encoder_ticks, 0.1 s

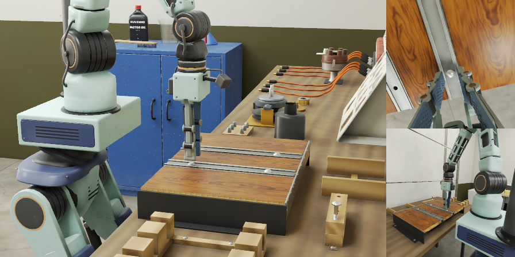R joints 34 8 20 139 -5 33 -11, 323 -80 109, 1 0 -100, 0 -100 0, 27. Torso joints 388. Base. Camera 712 -1355 521, -28 92 -26, 96 29 0
2438,2144,2273,3632,1992,2420,1927,27,388,0,0,2048

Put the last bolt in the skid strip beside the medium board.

2438,2184,2263,3554,1978,2461,1924,27,388,0,0,2048
